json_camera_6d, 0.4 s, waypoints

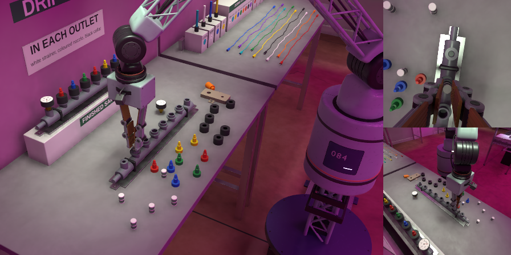R -184 45 1314, -4 81 59, -89 -30 35, 17. Base. Camera 919, 4 -81 -59
{"arm": {"position": [-0.184, 0.045, 1.314], "rotation": [-0.457, 0.509, -0.730, -0.889, -0.296, 0.350], "gripper": 0.017}, "base": [0.000, 0.000, 0.000]}

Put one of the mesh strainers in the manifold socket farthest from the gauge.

{"arm": {"position": [-0.184, 0.052, 1.319], "rotation": [-0.457, 0.507, -0.731, -0.889, -0.297, 0.349], "gripper": 0.014}, "base": [0.000, 0.000, 0.000]}
